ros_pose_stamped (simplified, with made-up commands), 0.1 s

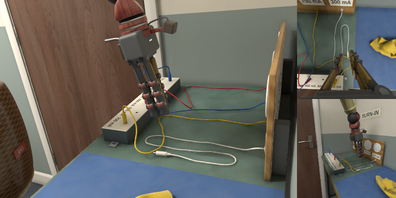R 640 -69 141, 21 -7 -98, -29 -96 1, 24. Base. Camera 689 -670 411, -12 91 -39, 99 8 -12
pose: {position: {x: 0.6395, y: -0.0688, z: 0.1413}, orientation: {x: 0.983, y: -0.146, z: 0.108, w: 0.020}}
gripper: {position: 0.0243}
base: {forward: 0.0000, left: 0.0000, turn_left: 0.000}

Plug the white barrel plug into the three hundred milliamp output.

pose: {position: {x: 0.6463, y: -0.0777, z: 0.1074}, orientation: {x: 0.989, y: -0.145, z: 0.039, w: 0.009}}
base: {forward: -0.0001, left: 0.0000, turn_left: 0.000}
